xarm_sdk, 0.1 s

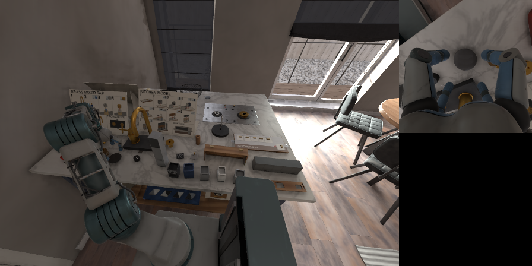R 529 -374 943, 0 0 -100, 31 -95 -1, 96, tips 0 -58 157, 57 0 157, 0 58 157, -58 0 157. Base. Head -83 43. Camera -50 81 1565, 9 -72 -68, -99 -12 0
arm.set_servo_cartesian([528.8, -373.7, 942.9, -179.7, 0.2, 18.0])
arm.set_gripper_position(511)
arm.move_thumb(0.0, -57.7, 157.0)
arm.move_index(57.5, 0.0, 157.0)
arm.move_middle(0.0, 57.7, 157.1)
arm.move_ring(-57.5, 0.0, 157.1)
base.move(0.0, 0.0, 0.0)
head.move(-82.9, 43.1)

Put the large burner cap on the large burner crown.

arm.set_servo_cartesian([529.0, -373.4, 938.2, -179.9, 0.0, 18.0])
arm.move_thumb(0.0, -57.9, 157.1)
arm.move_index(57.8, 0.0, 157.0)
arm.move_middle(0.0, 58.0, 157.1)
arm.move_ring(-57.9, 0.0, 157.1)
base.move(0.1, 0.0, 0.0)
head.move(-82.8, 43.1)
